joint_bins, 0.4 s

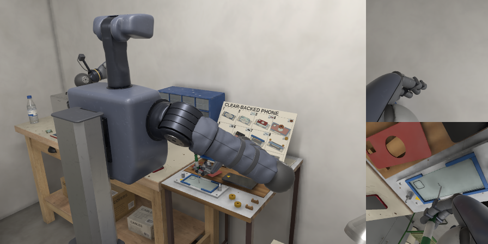R joints 42 45 -63 102 109 -64 105, 405 -32 127, -33 94 4, -1 4 -100, 49, tips 15 13 124, 25 76 125, 4 78 125, -10 43 56, -22 41 51. L joints 33 19 53 134 62 -85 72, 433 407 526, 71 -68 17, -67 -73 -14, 96, tips 15 12 123, 21 -106 124, 4 -106 125, -13 -107 122, -28 -104 102. Torso joints 807. Base. Camera -552 -718 701, 74 59 -32, 61 -79 -4

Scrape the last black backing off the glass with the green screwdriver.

125 136 131 130 133 125 122 90 128 128 128 128 128 128 128 128 128 128 128 128 128 128 128 128 128 128 128 128 128 128 255 128 128 128 128 128 128 128 128 128 128 128 128 128 128 128 128 128 128 128
